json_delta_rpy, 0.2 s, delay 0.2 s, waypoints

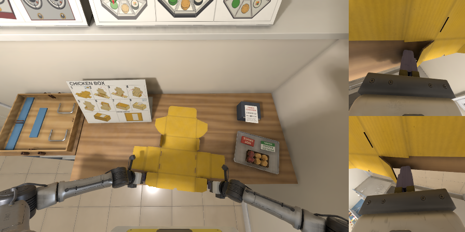R 135 -202 20, 4 44 -90, -9 -89 -44, 0. L 175 180 22, -4 -43 -90, -9 -90 43, 0. Base. Head 0 69. Camera 216 0 885, 36 0 -93, 0 -100 0

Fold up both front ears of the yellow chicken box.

{"right": {"position": {"x": 2.4, "y": 24.0, "z": 13.2}, "rotation": {"roll": -2.3, "pitch": 0.0, "yaw": 0.0}, "grip": 0.01}, "left": {"position": {"x": -2.8, "y": -24.1, "z": 12.6}, "rotation": {"roll": 1.8, "pitch": -0.3, "yaw": -0.6}}, "base": {"forward": 0.0, "left": 0.1, "turn_left": 0.0}}
